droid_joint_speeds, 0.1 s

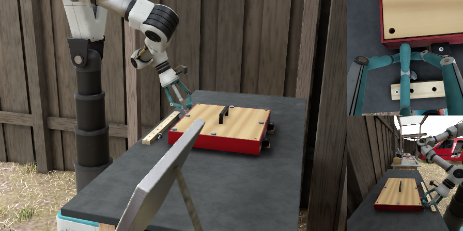R joints 71 -2 -130 114 30 -86 -101, 377 142 17, 50 2 -86, -46 -84 -29, 22, tips 0 -7 200, 9 6 201, 29 -17 160. Torso joints 486. Base. Camera 883 -1418 521, -33 90 -30, 94 34 0

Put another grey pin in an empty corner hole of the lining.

[0.07, 0.04, 0.14, 0.17, 0.14, -0.11, 0.04, 0.96, 0.000, 0.000, 0.000, 0.000, 0.000, 0.000, 0.000, 0.000, 0.000, 0.000, 0.000, 0.000, 0.00]
